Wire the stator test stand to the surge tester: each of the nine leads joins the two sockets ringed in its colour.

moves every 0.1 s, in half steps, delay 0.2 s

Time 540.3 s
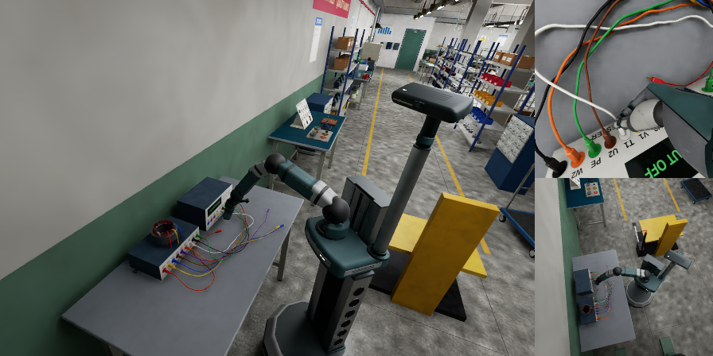C530 R453761580471554579476576439000t517543625i517556627m507544565e516641525

R467490516
hold
hold
R475494514
hold
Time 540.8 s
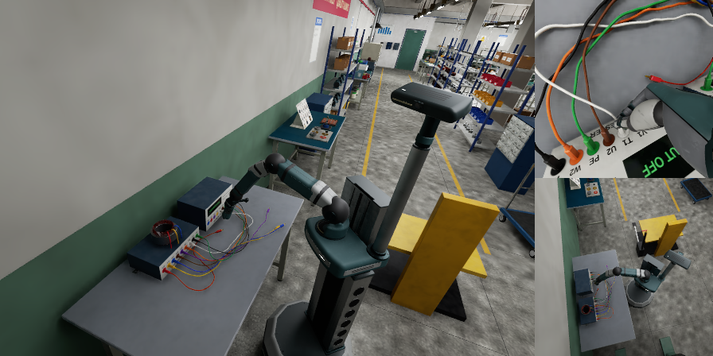C530 R452761580471554579476576439000t517544625i517556627m507545563e516641525

hold
R485498511t502530485i506465482m500500501
R493502507t500513494i502481492m500499505
R495504507t499494499i500501498m500499509
R495500507t499487499i499508499m499501507
R497496500t499485499i499509498m499500506
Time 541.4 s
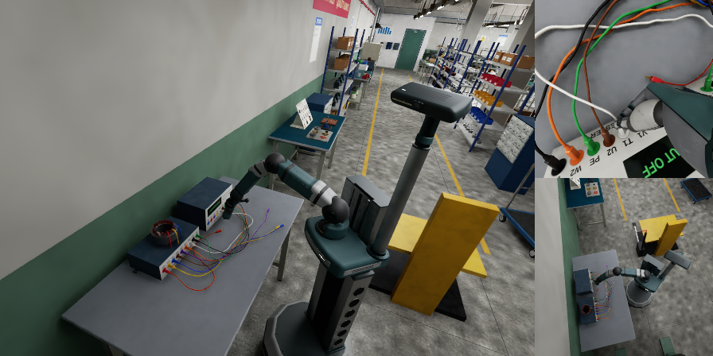C530 R452761580470554579476576439000t516543625i516556627m507544564e516640525

R503492490502498501500i499509499
R515484476t500496500
R523476467498504503500i500501501
R533466467493516507500i500498501
R544460470489528512500t500501500
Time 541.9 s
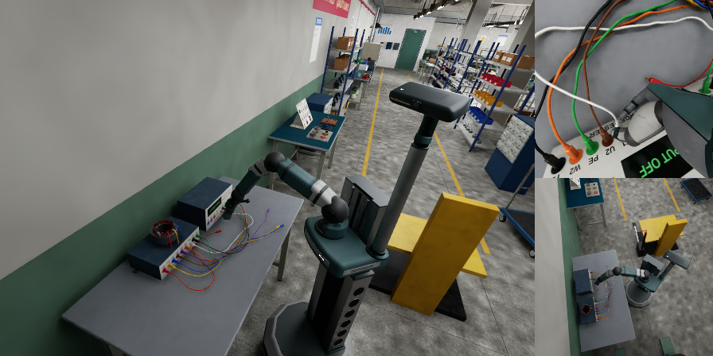C530 R453759579469552579475576440011t515528624i515565624m506544574e516638524

R558460477486540517500m500500501
R568466484482548519500t500497500i500503500
R575478492480552520500
R578490497480554520500
R579498500480554520500
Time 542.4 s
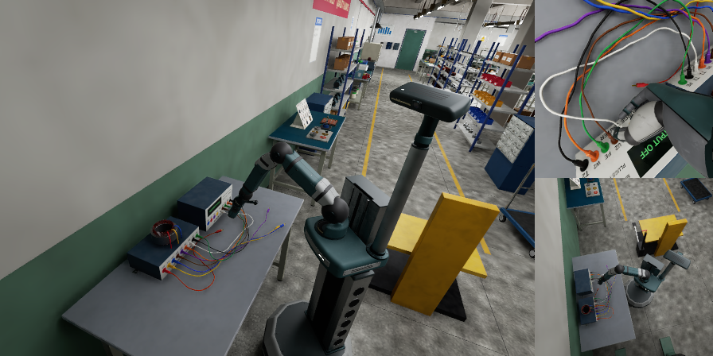C530 R466750572484558580451566443010t515529624i515565625m506544574e523624521

R578500501482554522500
R578502501483554520500
R578500504483552520500
R578500504485554521500
R576500503484554523500
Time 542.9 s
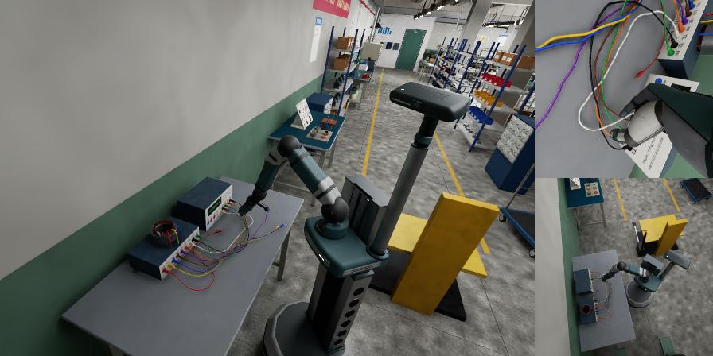C530 R487750571509570571418546466014t515526624i516567626m506544575e530617523

R576502503484554523500
R577502506486554522500
R575506505486552522500
R576510503488552523500
R574518504487554525500
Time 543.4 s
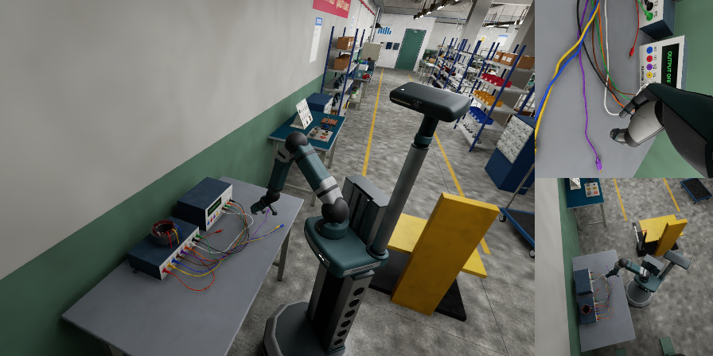C530 R507750571523582552403525504014t515526624i516567626m506544575e538613528

R570528501487552525500
R563538501488548523500
R557542499492544521500
R542536500494532515500
R527526500497518508500
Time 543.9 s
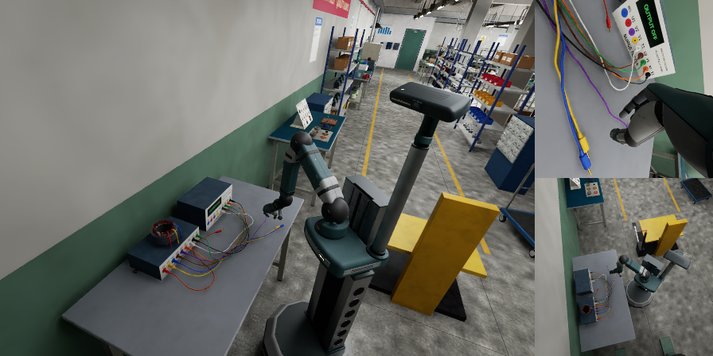C530 R524757570523592531411507546014t515526624i516567626m506544575e544617536

R514514500
R507506500500502500500
hold
hold
hold
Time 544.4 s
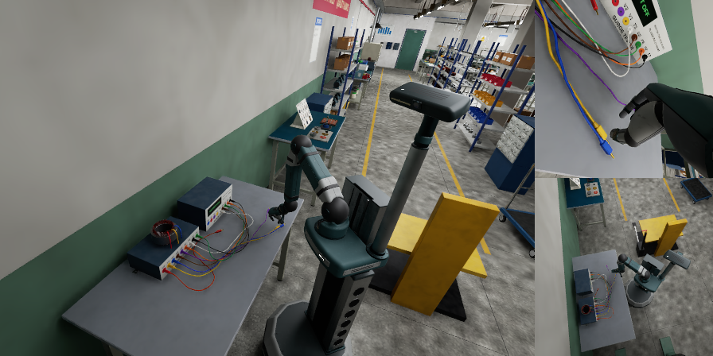C530 R531763570521595524419502559014t515526624i516567626m506544575e546623541

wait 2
R506504509500502500500t501503499i500497499
R515508520500506500500t501513497i501487496m500500497
R526516536500512500500t500504499i500496499m500500499
R533524543500514500500t501513497i502488497m500500498
R529530535500512500500t500497502i499504502m500500502
R521532522t500504499i500497499m501500500
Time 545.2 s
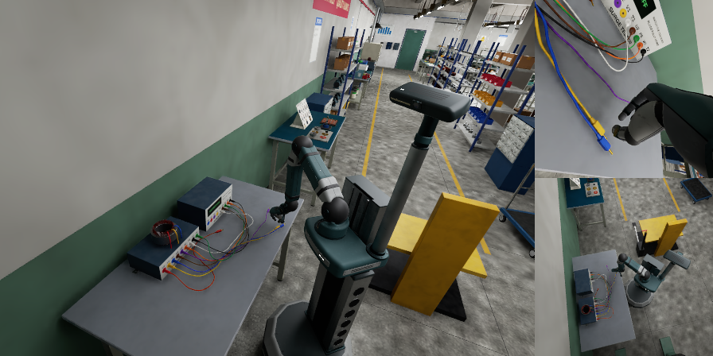C530 R533764574521595523422502563002t515534622i516559623m506544573e548624544

R517526504500504500500t499493502i498507502m500500501
R517518490
R514508480
R507502473t500498501
R493500468500496500500
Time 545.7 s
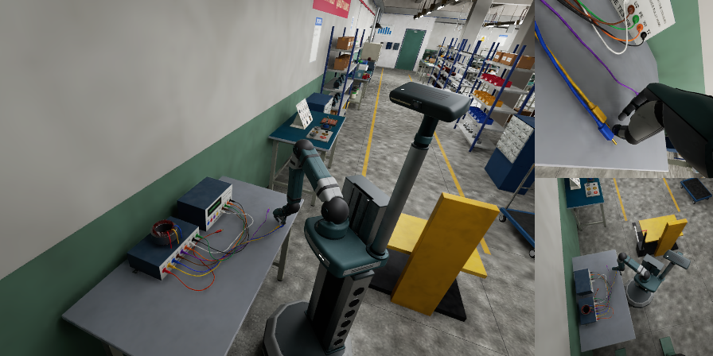C530 R539771578523595522426503568005t515533623i515561625m506544574e551631549

R480502466500492500500
R473502466500488500500
R473500466500488500500
R477500474500490500500
R483500483500494500500
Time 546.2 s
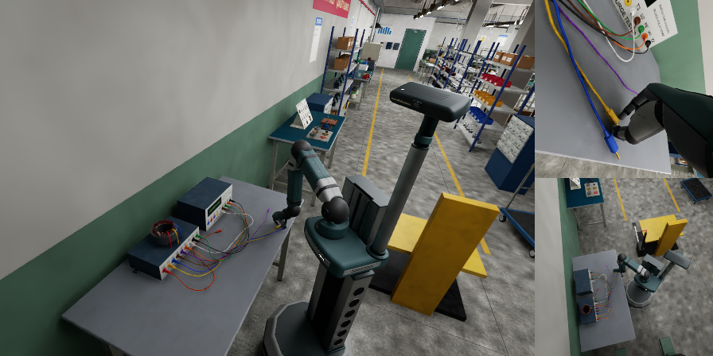C530 R537771570522595523423502564008t515531624i515563625m506544574e547631548

R490500490
hold
Ri500500501
R498500499500500500500
hold
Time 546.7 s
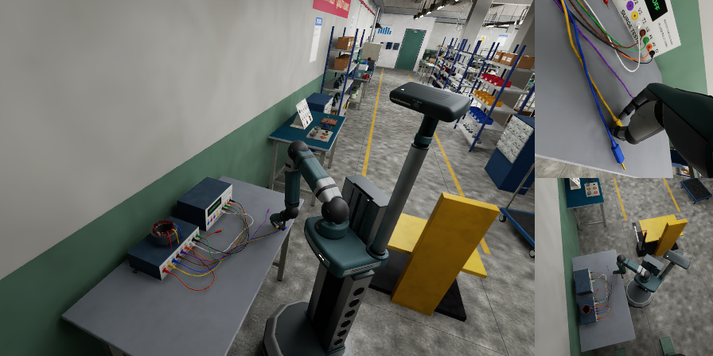C530 R533771566520595524420502560007t515530624i515562626m506544574e544632546

R500502500i500501500
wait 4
R500504503
R502504504
R502504504t500505500i500496500
R503504502i500496500
R505504503t500505500i500495500
R506504502498502499500t500505500i501495500
Rt500503499i500497499
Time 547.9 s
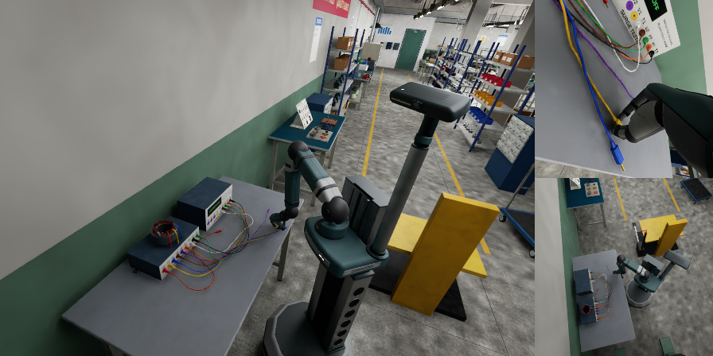C530 R533771567520595525420501560003t515534625i516560626m506544574e544632546

R506506502t501509497i502491497m500500498
Rt502515494i503485494m500500497
Rt502517494i503484494m500500497
R504504501i503483493m500500497
R501496498m500500497
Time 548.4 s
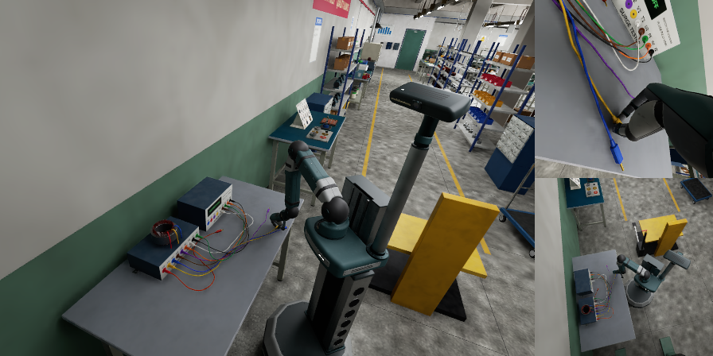C530 R533771567520595524420502561000t515536624i516558626m506544572e544632546

R499486494500498500500m500500497
R493468490500496500500t501514496i501486495m500500497
R489456487500496500500t501509497i500491497m500500497
R489458487500496500500t502507498i500493498m500500497
R493472490500496500500m500500497
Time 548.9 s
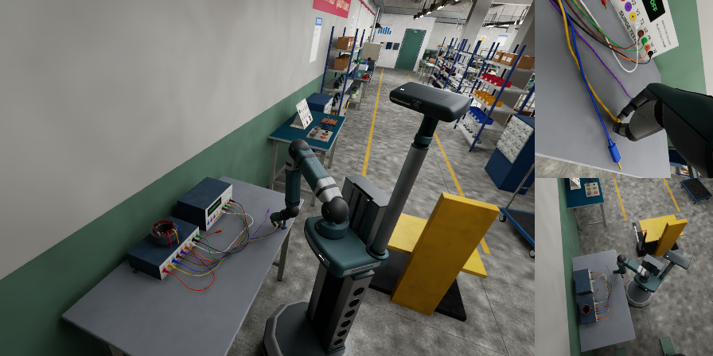C530 R533768566520595524420502560000t515536624i517557625m506544568e544628544

R495486494m500500497
Rm500501498
hold
hold
R492488501499492494500
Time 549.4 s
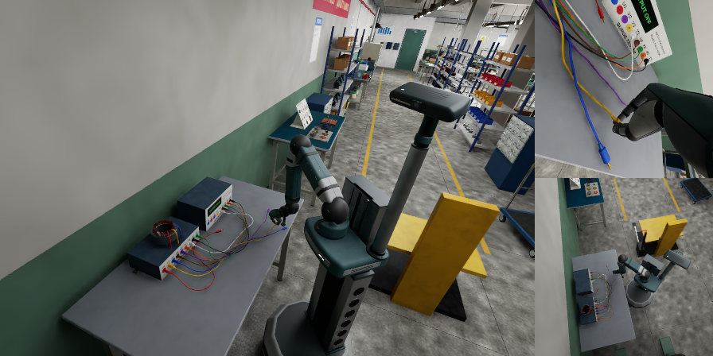C530 R531762564520595525418502558000t515536624i516558626m506545563e545622540

R479474502501482488500
R457460501503468482500
R441456500503456475500
R427462502503448472500
R418474501504446473500
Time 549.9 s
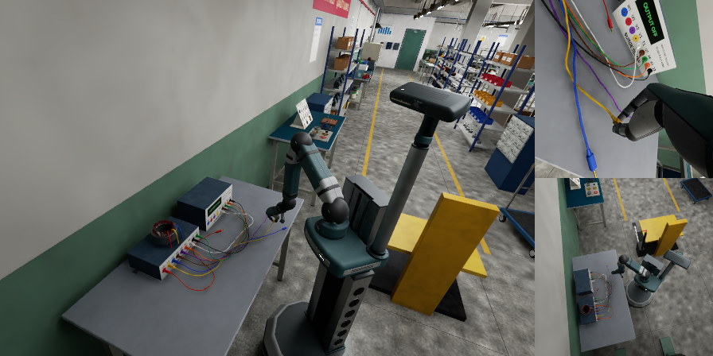C530 R526756565524592529411509544001t515536624i516558626m506545563e544617536

R413486502503446475500t502508498i501491497
R410496499505446476500t502510497i502489496
R410502499505446476500t502512496i502488495
R407502500505446476500t502514495i502487495
R406500501505446476500t502516495i502485495
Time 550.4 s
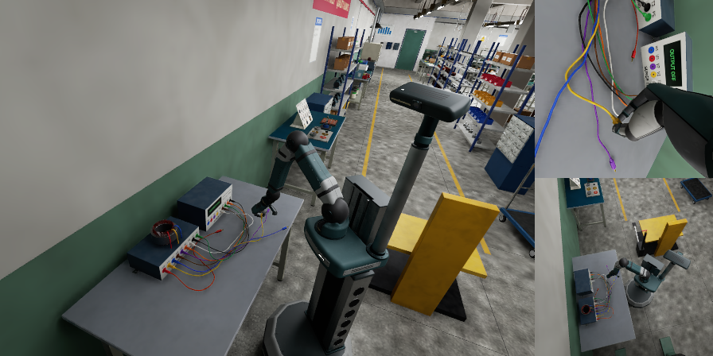C530 R505751566527585546405531499000t515536624i516557625m506545563e538612526

R407502500505444476500t503517494i503484494
R407502500506444477500
R404502500505444479500i503483493
R403504502505444479500
R403508505505444479500
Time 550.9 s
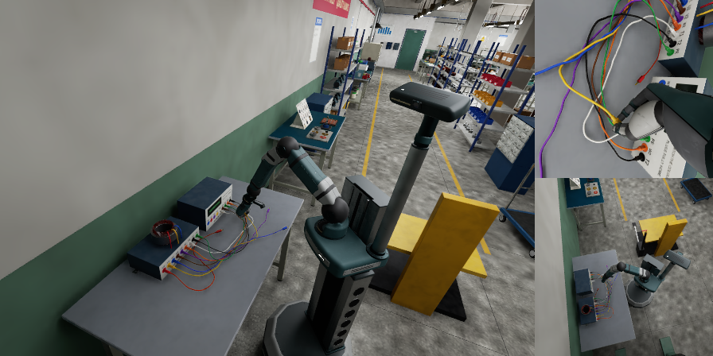C530 R481751567518577561425551458000t515537624i517557626m506545563e528618522

R411516508504446481500
R419526511503452482500
R435536512502462487500
R451538514501472491500
R466532510501482496500
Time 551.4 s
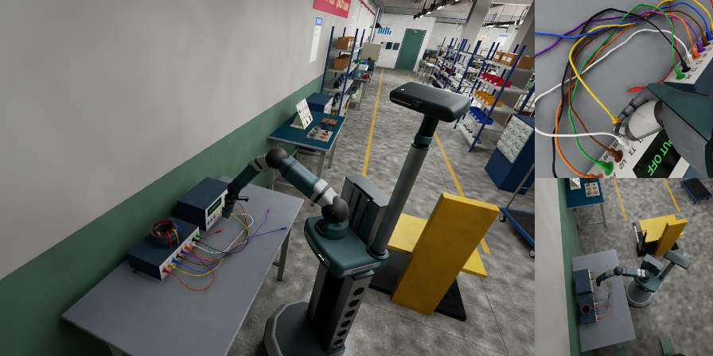C530 R458755569501573569461563433000t515536624i516557625m506545563e517632521

R478522506501492498500
Rt503514495i502486495
Rt502509497i501491497m500500499
Rt502507498i501493498
R500500500
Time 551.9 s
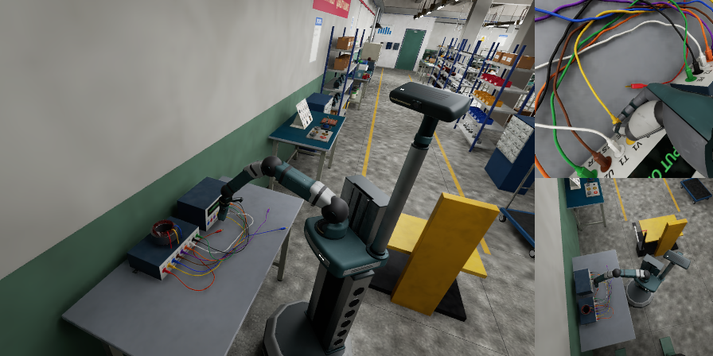C530 R451761571496572569470565430000t516536624i516557625m506545563e513643522

hold
Rm500500501
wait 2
R497500500500494497500
R492500501501490496500
R489500502500492497500
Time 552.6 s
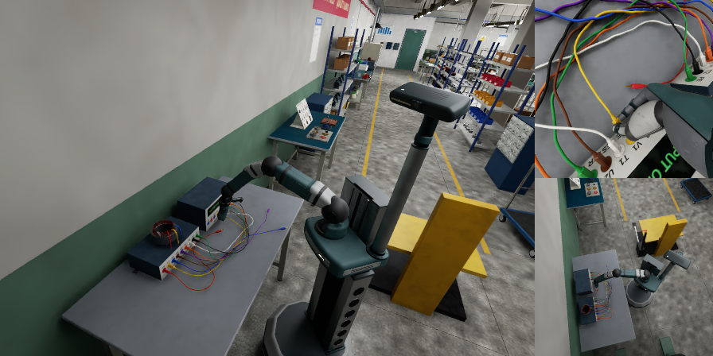C530 R451761571496572569470565430001t516536624i516558626m506545563e513643522

R488500503
R489500505
R488500506
R488500506
R489500505
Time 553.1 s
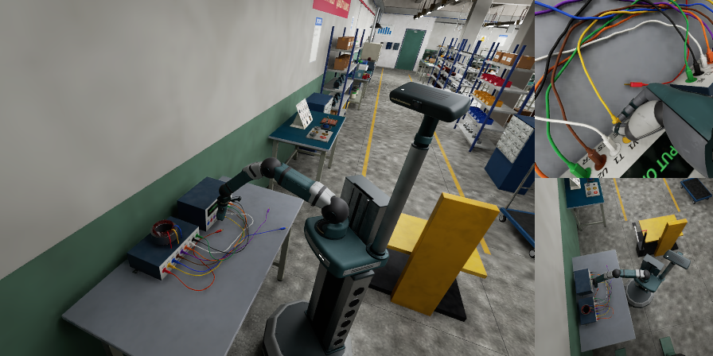C530 R449761572494572569475566429001t516536624i516558626m506545563e512646522

hold
R496498502t500509497i501490496
R496498502t499511497i501488496
Rt500513496i502487495
Rt500515495i502486495
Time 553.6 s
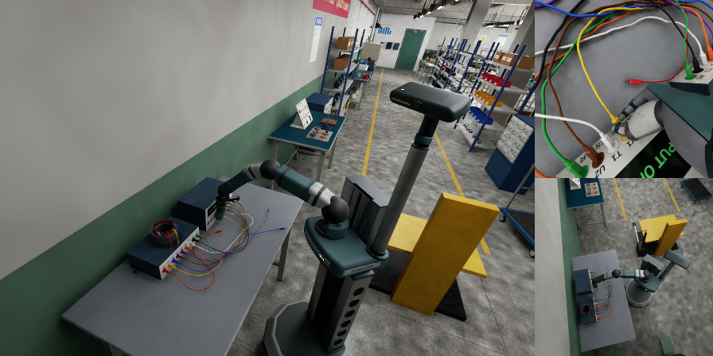C530 R447762573494572569475566429001t517536624i516558626m506545563e512648522

Rt500516494i503484494
Rt500517494i503483493
R492498504t500516494
R489500505
R487500508
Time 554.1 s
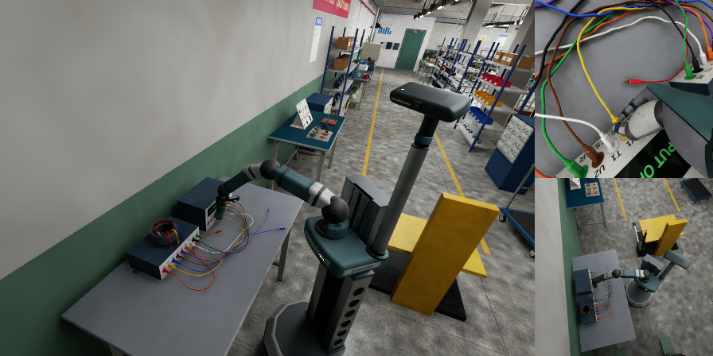C530 R447761573494572569475566429000t517537624i517557625m506545563e512648522

R487498508
hold
hold
R495500504
hold
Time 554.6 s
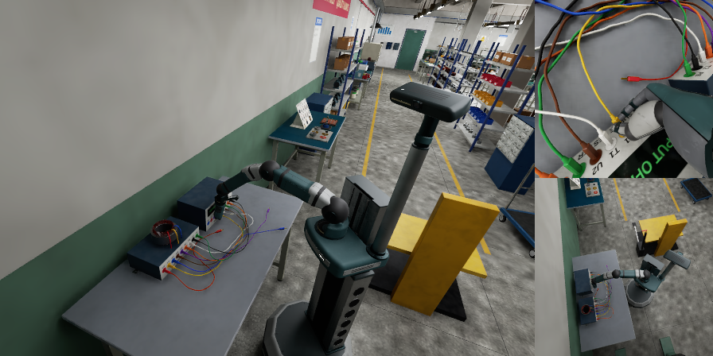C530 R445761574495573569475565429000t517537624i517557625m506545563e511649522

Rt499512496i501487495
R499500502t499504499i500496499
R503500500t500499500i500501500
R506500499500500500500t500497500i500503500
R508500499t500495500i500504500
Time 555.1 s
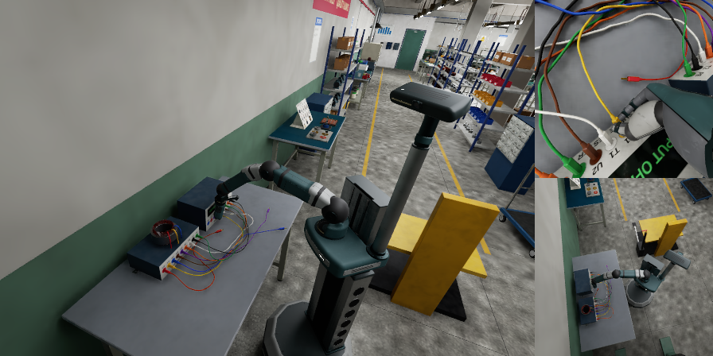C530 R445761574494572569475566429000t517536624i517558625m506545563e511649522

R513500495
R516498494i500502500m500500502
R519500494t499499500i499501500m500501504
R520500497t498506500i499495500m500498511
R514500498
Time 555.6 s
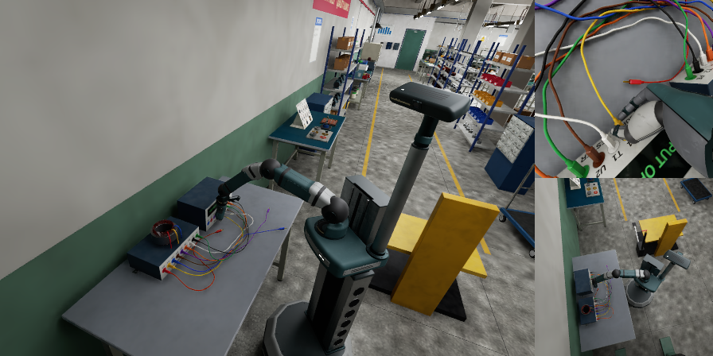C530 R448761573494572569475566429008t517531625i517562626m506545564e512647522

R508498499i500494500m500499506
Rt500505500i501494500
R502498501t500505500i501493500
Rt500505500i501492499
R498498503t500506500i501491498
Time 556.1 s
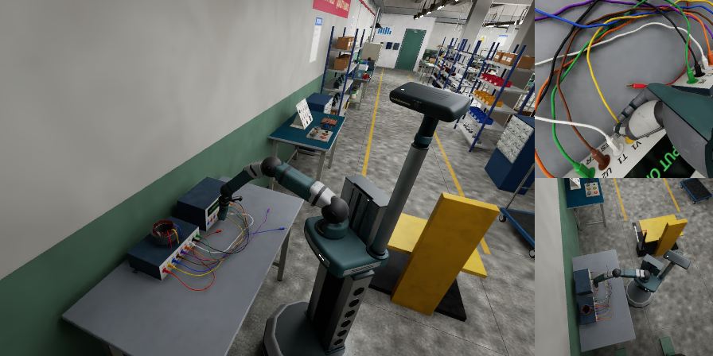C530 R451761572495572569475566429000t515537625i516557626m506544574e513644522

R494500505t500506500i501496499
R491500506
R486498510t500507497i502489497
R478500514t501521492i504475490m500500497
R474498516t502532485i506464482
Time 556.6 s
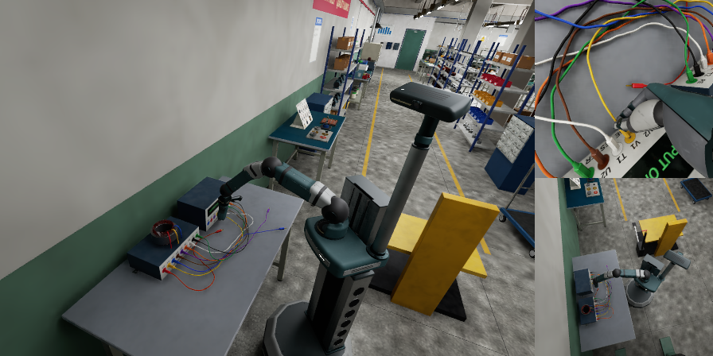C530 R450761572495573569475566429000t516542626i516556627m506544574e513645522

R472496515t502536482i507463479m500500497
R475498514m500500497
R475500514m500500497
Rm500500497
Rm500500497
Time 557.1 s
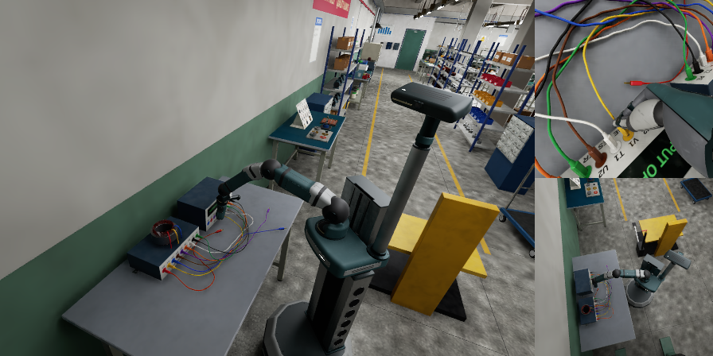C530 R448761573496573568476565428000t520544625i517551626m506544570e512648523

Rm500500497
Rm500500497
Rm500500497
R478496514
R477492515m500501498
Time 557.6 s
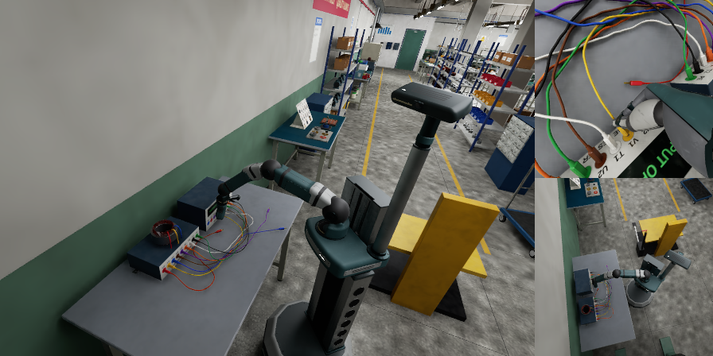C530 R448761573496573568476565428000t521544625i517551626m506544566e512648523

R477490515
R477490515
Rt499533483
R482492514
hold
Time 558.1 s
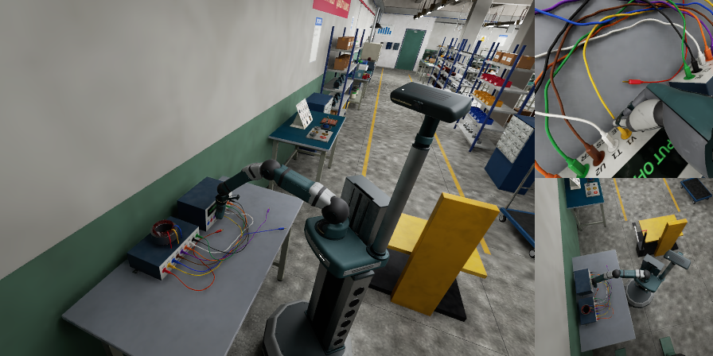C530 R447761573496573568476565428000t521545625i517552626m506545563e512648522

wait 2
R487498511t499528486i506468483m500500501
R494502508t496512494i502484493m500499505
R498502506t495492499i499504499m500499509
R498500506t495485500i498512500m500501508
R500494500t496484500i499512499m500500506
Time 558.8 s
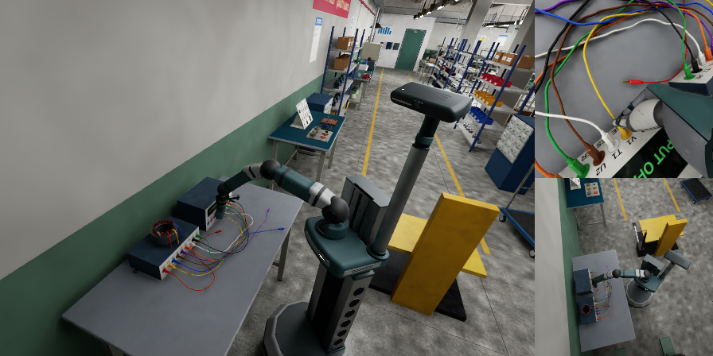C530 R448761573495573568476565428000t520544625i516552626m506544564e512648522

R503488492502498501500t497488500i499512499
R508478481t499496500i499510500
R517468473502502504500i499504500m500500501
R536460474503512510500t501501500i500498501m500500501
R554458482504524515500t500501500
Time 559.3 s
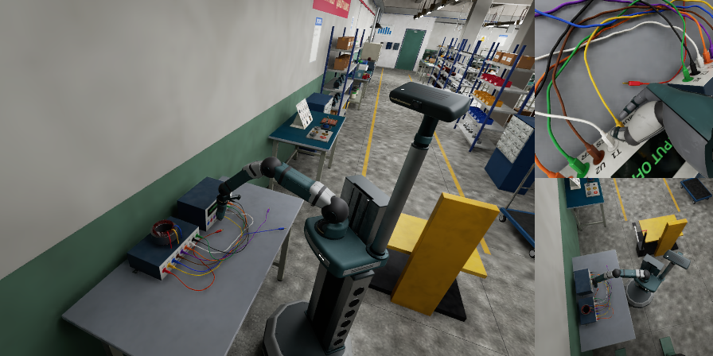C530 R449759572494572569475566429012t515528624i515566624m506544573e513643522

R574466506502536521500t500501500
R587478530504546525500t500497500i500502500
R591492548505550528500
R590500557503552530500
R591504562503554530500
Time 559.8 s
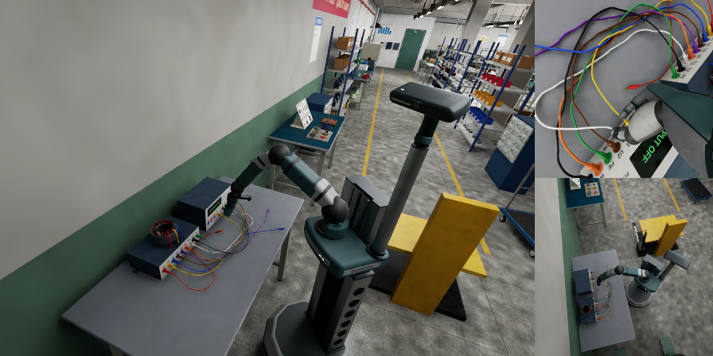C530 R464750571500570572450562440011t515529624i515565625m506544574e521626521

R591504562503552530500
R592504564505552531500
R591504565504552532500
R593506566506552533500
R592508564506550533500
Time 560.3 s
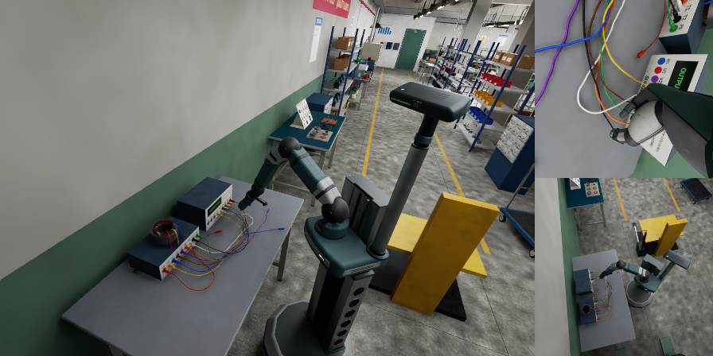C530 R487750586514570570414544474014t515526624i515567625m506544574e532621529

R593518559507548532500
R588528556507544532500
R578542546508538530500
R563548535509532526500
R543542523506520516500
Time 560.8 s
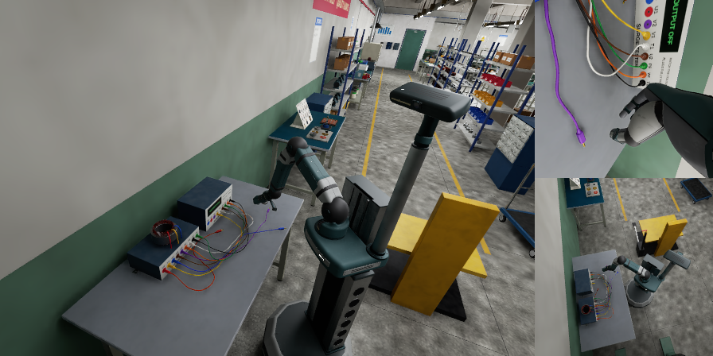C530 R510754601523573565403516516014t515526624i515567625m506544574e542625541

R525528513503512510500
R514514505
R506506502
hold
hold
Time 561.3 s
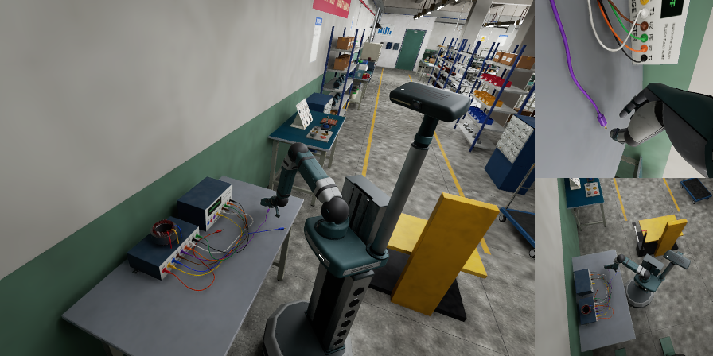C530 R520763606524574564406502533014t515526624i515567625m506544574e545635548

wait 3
R498510499t500504499i500497499
R498520499t501509498i501492498m500500498
R498534499t500504499i500497499m500500499
R498538499t501507499i501494499m500500498
R498532499t501511497i501490497m500500497
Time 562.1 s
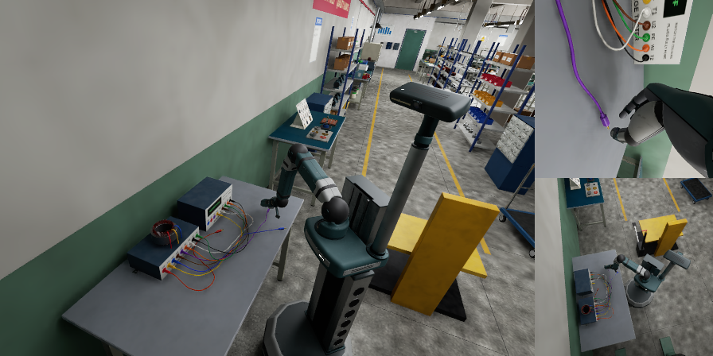C530 R520765606524573564406502533009t515530624i516564624m506544574e545637549

R498522499t499500501i499501501m500500501
R500512500t499493502i499505502
Rt502499501i500501501
R499500504t501509498i501491498m500500497
Rt502517495i503485495
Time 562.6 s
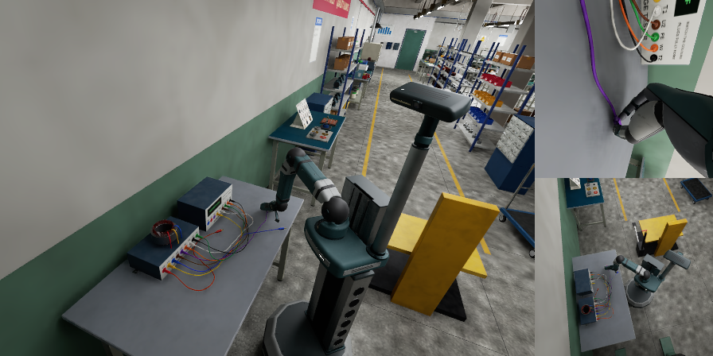C530 R519772606524573564406502533004t515533624i516562625m507544573e543643551

hold
R502500501t501508498i501492498m500500497
R502500501t500503499i500497499m500500497
Rm500500497
R498492499t500504499i500496499m500500497
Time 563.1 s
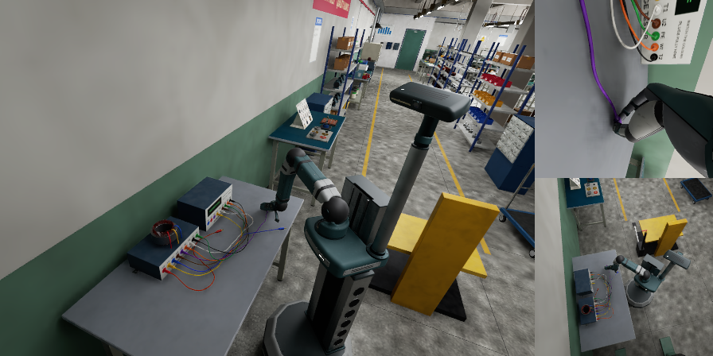C530 R519772607524573564406502533000t516537623i517558624m507544570e544643551

R497480493t500505499m500500497
R498464486500498500500
R496456482t501505499i501495499m500500497
R496460485500498500500
R497472488500498500500
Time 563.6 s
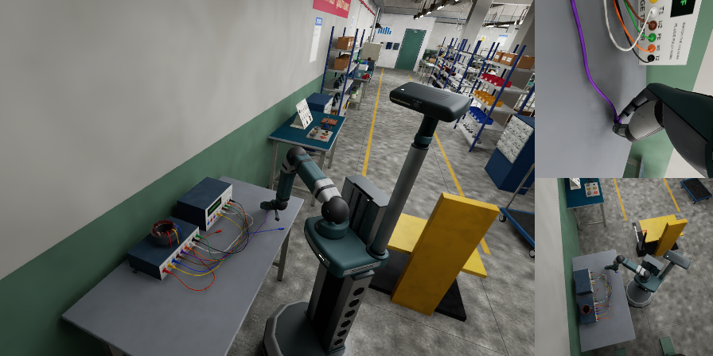C530 R519768606523573564405502532000t515536624i516559625m507544565e544640550

R499486494t501506498i501494498m500501499
hold
hold
hold
R490486493500492493500
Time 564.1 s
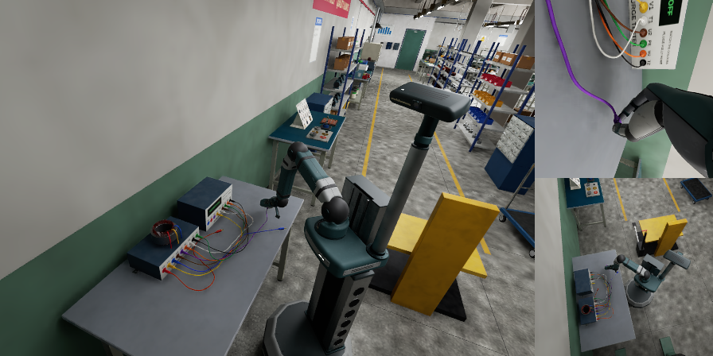C530 R518762603522573564405502531001t516536624i516559625m507545563e544634547

R476470483502484487500
R454454467505470476500
R438452453507460470500
R424464445506452467500t501507498i501493498
R417480441509450467500t501509497i501491497
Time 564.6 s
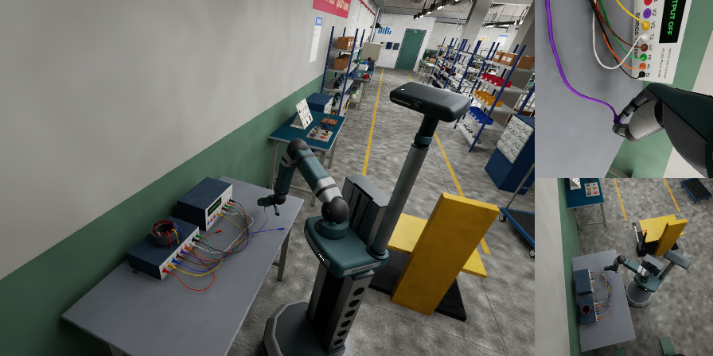C530 R512755599521569569402513517001t516536624i516559625m507545562e542628543

R414494438509448467500t501510497i501490497
R412500437509448470500t502512496i502488496
R412502437511448471500t501514496i502487495
R412502434511448471500t502515495i503485494
R413502436511448474500
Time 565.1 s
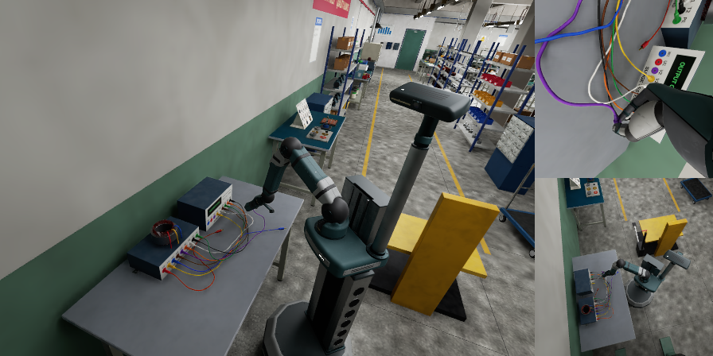C530 R491751584505559581412540476000t516537624i516558625m507545562e533622532

R412502437511448474500
R411502439513446475500
R410506440513446475500
R413516450512450477500
R420526465512456479500
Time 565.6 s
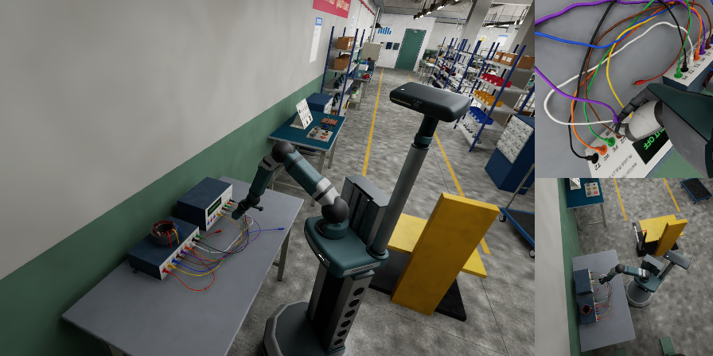C530 R468751569479551584443563447000t516537624i517558625m507545562e523623521

R431536483510466483500
R446540496507476487500
R466532503505488493500
R480522503
R490510500500498500500t502510497i500491497
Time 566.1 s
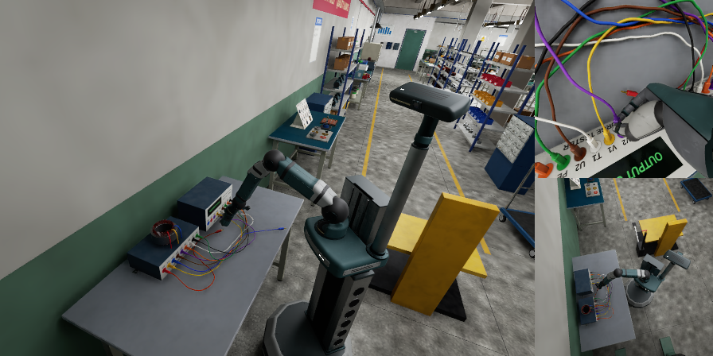C530 R450759564462548579472575440000t516537624i517558625m507545562e514633517

Rt502506498i500495498
Ri500495498
hold
Rt500506498
hold
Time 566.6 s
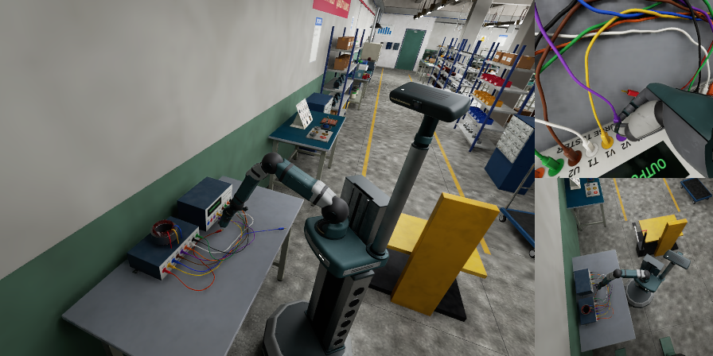C530 R448761564461548578473575440000t517537624i516559625m507545562e513637517

hold
R496502502497502498500
R492502504495502494500
R489502505
R488500506
